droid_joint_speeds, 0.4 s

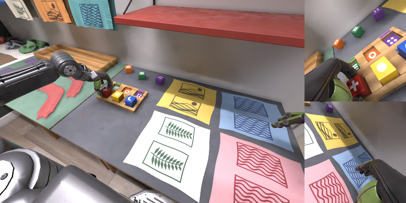R joints 101 77 -77 131 -91 75 -148, 381 -241 130, -1 0 -100, 91 42 0, 96, tips 15 -12 123, 21 106 124, 4 106 125, -13 107 122, -28 104 102. L joints 92 96 -89 115 78 -58 23, 414 442 37, 1 0 -100, -100 1 -1, 35, tips 15 -20 124, 24 -70 125, 7 -70 125, -10 -42 56, -22 -42 51. Torso joints 278. Base. Head 25 45. Camera 93 34 430, 64 30 -71, 42 -91 0

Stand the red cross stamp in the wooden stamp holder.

[0.00, 0.00, 0.00, 0.00, 0.00, 0.00, 0.00, 0.00, 0.000, 0.000, 0.000, 0.000, 0.000, 0.000, 0.000, 0.000, 0.000, 0.000, 0.000, 0.000, 0.000, 0.000, 0.000, 0.01, 0.01, 0.02, 0.02, -0.01, -0.01, 0.01, 0.65, -0.003, 0.046, 0.009, 0.003, -0.024, 0.006, 0.001, -0.023, 0.007, 0.000, 0.000, 0.000, 0.000, 0.000, 0.000, 0.000, 0.000, 0.000, 0.000, 0.00, 0.00]
